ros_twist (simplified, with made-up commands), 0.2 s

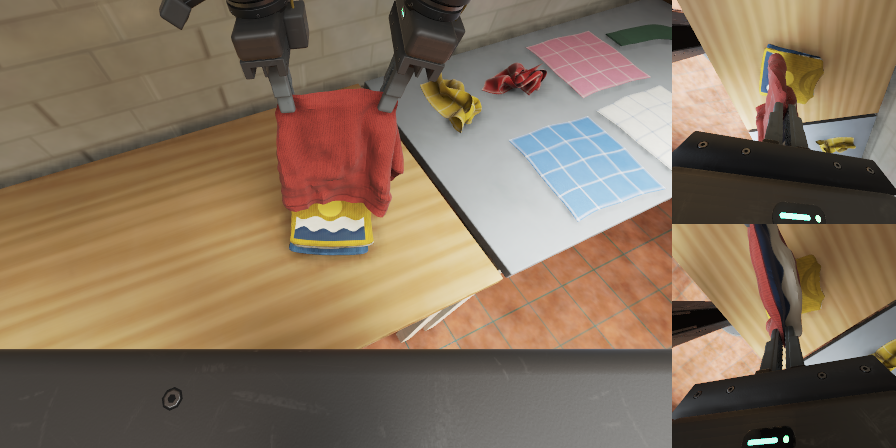R 480 -69 347, 0 24 -97, 100 0 0, 6. L 479 68 346, 0 -10 -99, 100 0 0, 5. Base. Head 0 60. Camera 117 1 638, 50 0 -87, 0 -100 0

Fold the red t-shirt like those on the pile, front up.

right_twist: {linear: {x: -0.002, y: -0.006, z: -0.001}, angular: {x: 0.00, y: 0.00, z: 0.00}}
right_gripper: {position: 0.006}
left_twist: {linear: {x: 0.001, y: 0.000, z: 0.002}, angular: {x: 0.00, y: 0.00, z: 0.00}}
left_gripper: {position: 0.005}
cmd_vel: {linear: {x: 0.000, y: 0.000}, angular: {z: 0.01}}
head: {pan: 0.00, tilt: 0.00}
